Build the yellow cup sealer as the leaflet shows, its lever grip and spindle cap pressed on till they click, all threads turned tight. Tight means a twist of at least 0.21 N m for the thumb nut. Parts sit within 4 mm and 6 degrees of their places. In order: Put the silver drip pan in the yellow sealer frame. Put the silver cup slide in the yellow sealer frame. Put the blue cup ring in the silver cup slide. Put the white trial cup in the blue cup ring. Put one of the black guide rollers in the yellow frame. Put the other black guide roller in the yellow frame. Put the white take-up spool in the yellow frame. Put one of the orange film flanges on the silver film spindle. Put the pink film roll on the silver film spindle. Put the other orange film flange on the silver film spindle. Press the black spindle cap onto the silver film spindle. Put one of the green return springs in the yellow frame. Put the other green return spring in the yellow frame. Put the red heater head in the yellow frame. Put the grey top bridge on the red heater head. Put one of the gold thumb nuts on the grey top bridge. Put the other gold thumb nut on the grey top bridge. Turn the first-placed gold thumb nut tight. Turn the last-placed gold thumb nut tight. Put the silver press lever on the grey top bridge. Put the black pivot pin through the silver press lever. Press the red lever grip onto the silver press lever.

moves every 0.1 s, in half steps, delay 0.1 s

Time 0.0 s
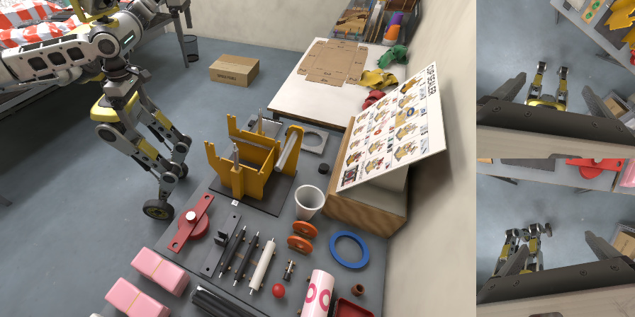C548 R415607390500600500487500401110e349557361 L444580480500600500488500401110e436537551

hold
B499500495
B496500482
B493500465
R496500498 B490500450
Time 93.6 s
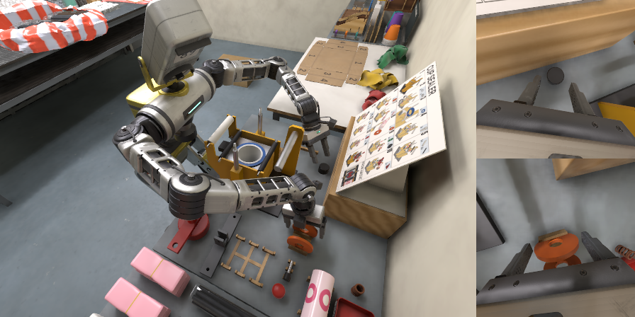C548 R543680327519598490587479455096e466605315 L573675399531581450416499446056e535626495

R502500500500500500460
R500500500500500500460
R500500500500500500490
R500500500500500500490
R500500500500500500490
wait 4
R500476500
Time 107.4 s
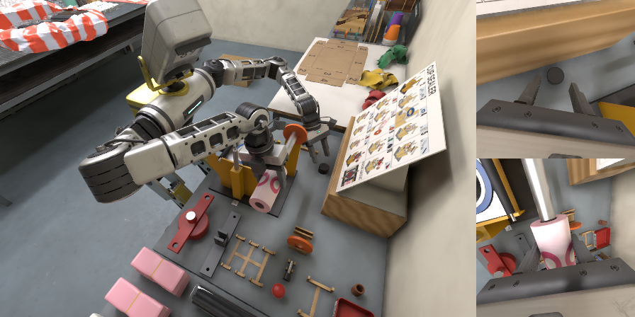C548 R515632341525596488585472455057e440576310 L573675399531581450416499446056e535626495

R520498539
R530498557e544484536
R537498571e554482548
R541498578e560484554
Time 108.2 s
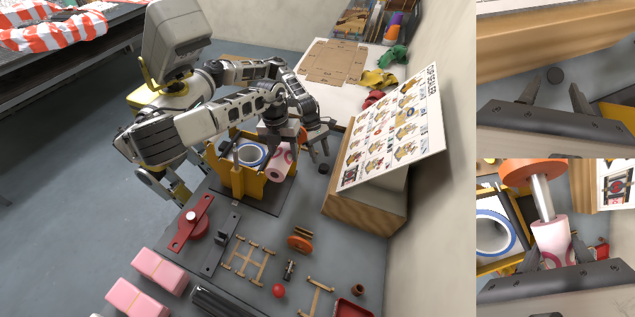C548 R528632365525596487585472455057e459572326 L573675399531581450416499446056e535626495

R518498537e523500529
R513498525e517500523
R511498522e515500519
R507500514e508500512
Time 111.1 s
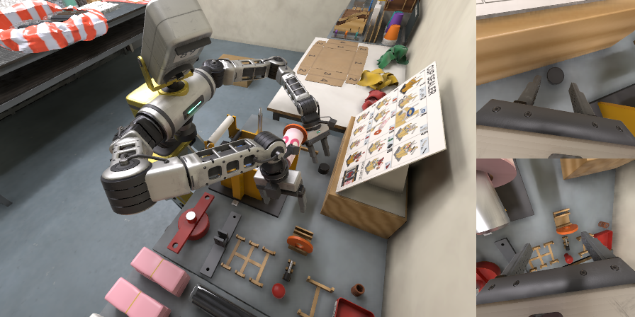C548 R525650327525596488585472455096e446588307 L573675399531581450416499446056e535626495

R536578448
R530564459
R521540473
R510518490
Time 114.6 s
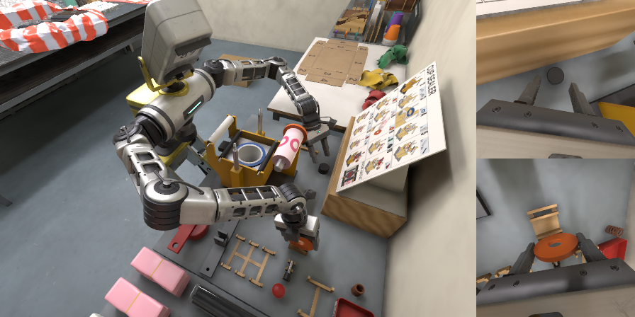C548 R536671315524596487585472455078e455599308 L573675399531581450416499446056e535626495

R475426527502500502500e476456499
R464418540
R458414544502500504500
R458416548
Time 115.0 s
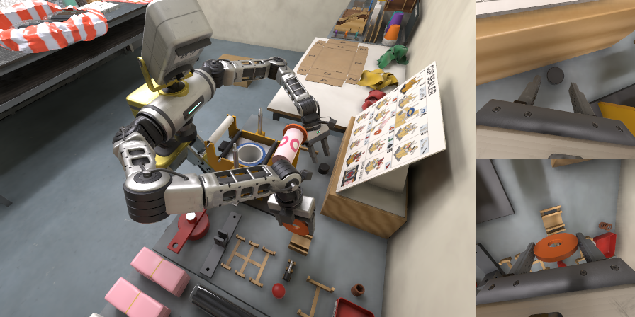C548 R529654322523597488585474455078e449590307 L573675399531581450416499446056e535626495

R460420558502500506500
R463426568e491454516
R469434577502500504500e497454522
R473440577502500504500e503460526
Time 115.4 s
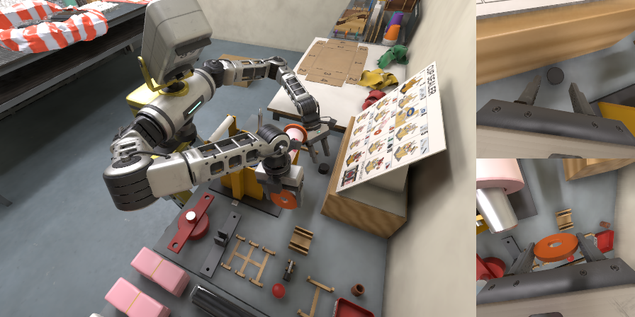C548 R522640334521597489586476455078e446583309 L573675399531581450416499446056e535626495

R481454565502500504500e507470524
R488468549
R493484528
hold
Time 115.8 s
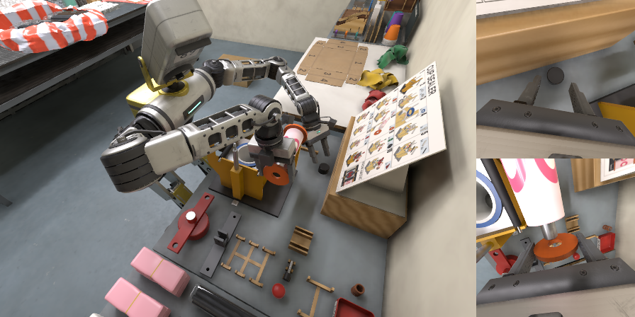C548 R518631347519598490586479455078e447576314 L573675399531581450416499446056e535626495

hold
hold
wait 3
R504500508
R509500516502500500500
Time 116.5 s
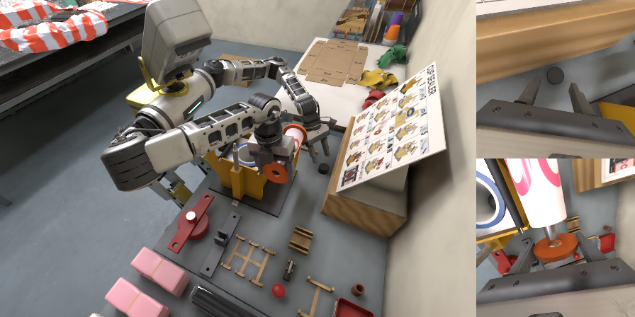C548 R518631347519598490586479454078e447576314 L573675399531581450416499446056e535626495

R513500521
R513500521
R511500522
R511498522
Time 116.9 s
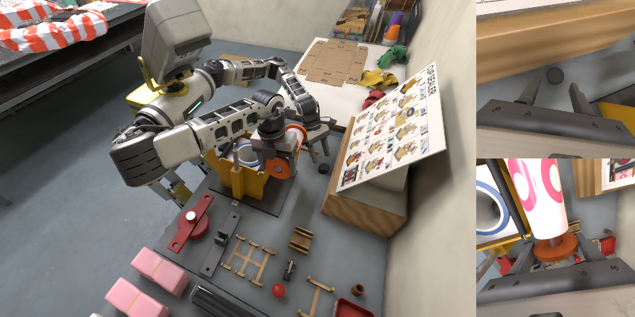C548 R521631352519598491587479454078e451575317 L573675399531581450416499446056e535626495

R511500522
R511500520
R507500514
hold
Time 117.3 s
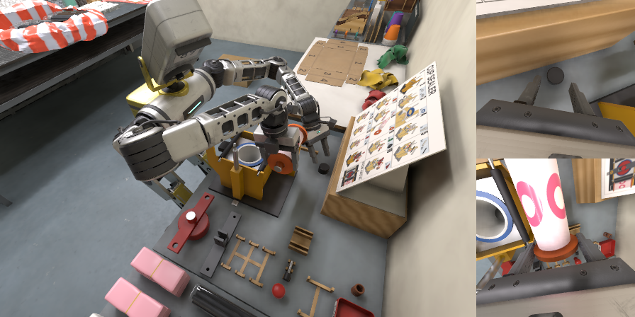C548 R523631356519598491587479454078e454575319 L573675399531581450416499446056e535626495

hold
R500500500500500500516
hold
hold
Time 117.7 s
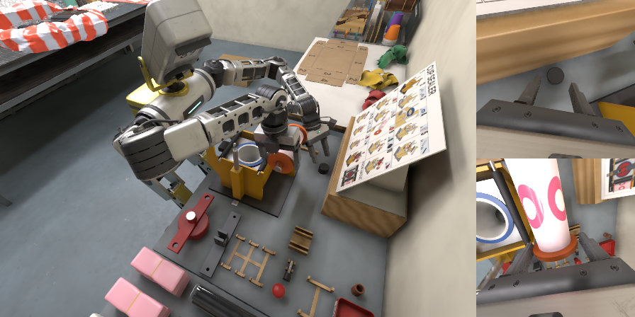C548 R523631356519598491586479454094e454575319 L573675399531581450416499446056e535626495

hold
R498498496 L502502500
R487492479e482494491 L506514492
R474490459 L509528484
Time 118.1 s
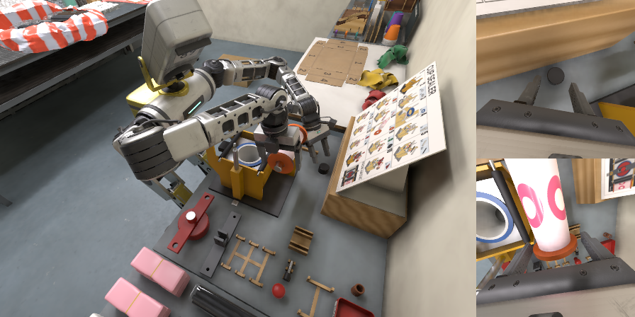C548 R522630354519598491586479454094e452575318 L574676398531581450416499446056e535627494

R464502443 L511534480
R457518438 L511534482
R458526444 L509528484500500498500
R464526455e457516472 L507522488
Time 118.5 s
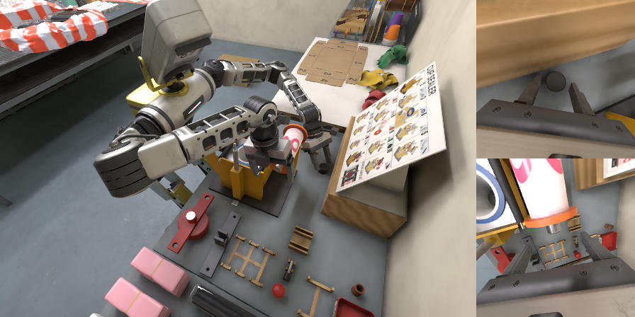C548 R514633342519598491586479454094e441578309 L576683394531581450416500446056e536630489

R479516475
R494506490 L502504500
hold
hold
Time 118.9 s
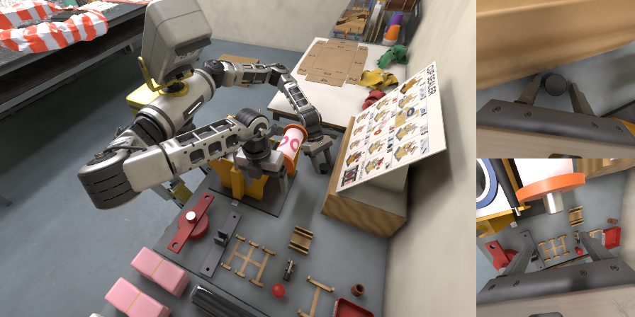C548 R511635339519598491586479454094e438579307 L576685393532581450416500446056e536631488

L500500500500500500460
L500500500500500500460
L500500500500500500460
L500500500500500500490
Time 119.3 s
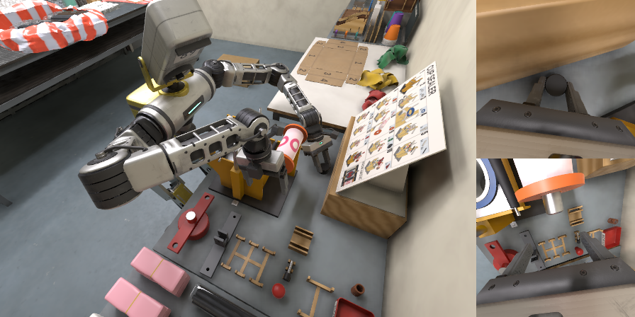C548 R511635339519598491586479454094e438579308 L576685393532581450416500446039e536631488

L500500500500500500490
L500500500500500500490
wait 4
L498474498500504500500
L494448494502510502500
L484434489504522502500
L475442481504534502500
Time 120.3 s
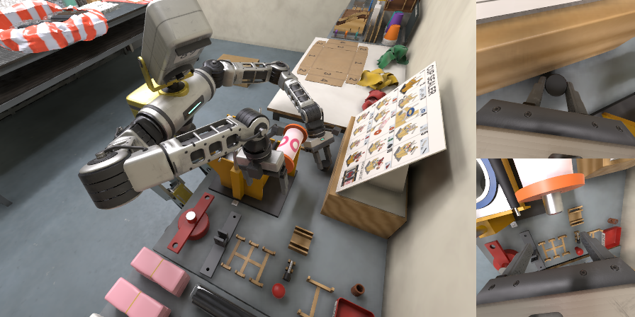C548 R511635339519598491586479454094e438579308 L575676392527582449412500453039e537627488

L471456473504548502500e507478484
L471472467502556502500e509484474
L468490455500554500500e510502458
L468504443498546500500e510514446
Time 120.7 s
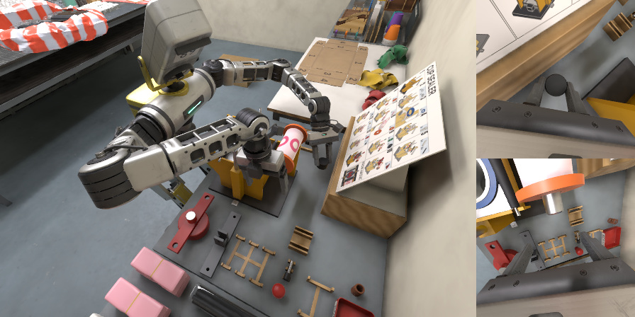C548 R511635339519598491586479454094e438579308 L569669385506583444401499489039e539625483

L468514441498536500500e508514444
L468518445498526500500
L470522449496522500500
L472524453496520500500
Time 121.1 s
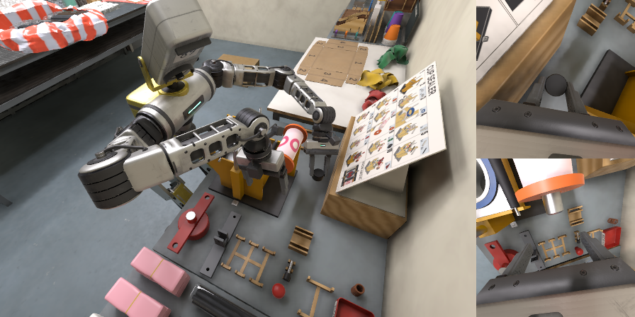C548 R511635339519598491586479454094e438579308 L562673373493582443401499511039e540628472

L476526463498514500500
L481526471498510498500
L485528479498508498500
L489526482498506500500
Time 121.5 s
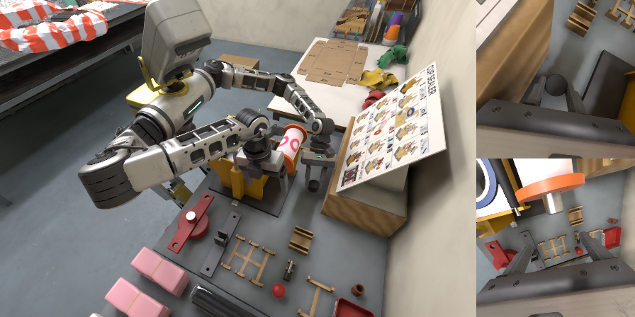C548 R511635339519598491586479454094e438579308 L557679366488581442402500520039e539632466

L496516490
hold
hold
hold
hold
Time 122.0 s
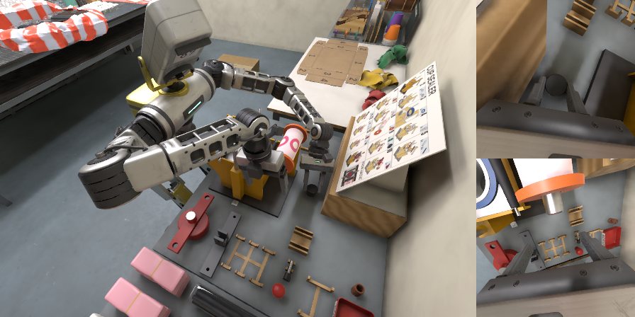C548 R511635339519598491586479454094e438579308 L557681365487581442402500521039e539633464

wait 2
L500506500
L500514500502500500500
L500520500
L500518502
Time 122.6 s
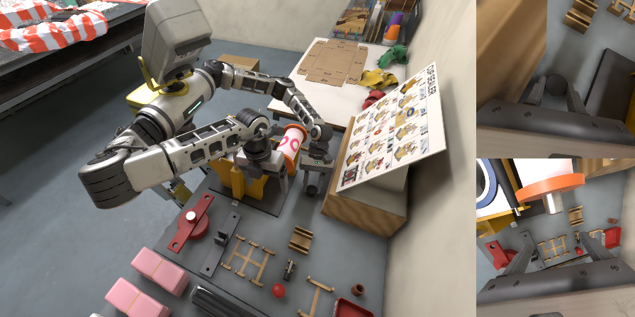C548 R511635339519598491586479454094e438579308 L557683365487581443402499521039e539634464

L500512502
hold
hold
L500502500500500500517
hold
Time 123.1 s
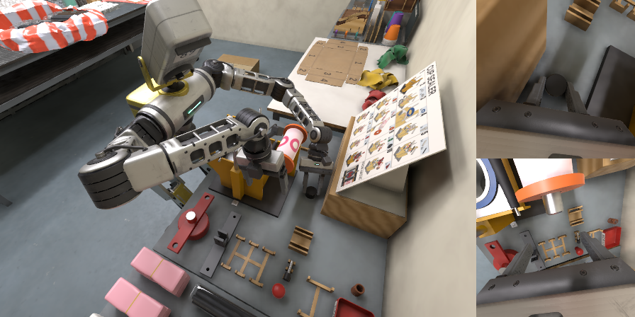C548 R511635339519598491586479454094e438579308 L557684365487581443402500521039e538635464

hold
hold
R502502500 L500496502
R510516500508502496500 L503478514
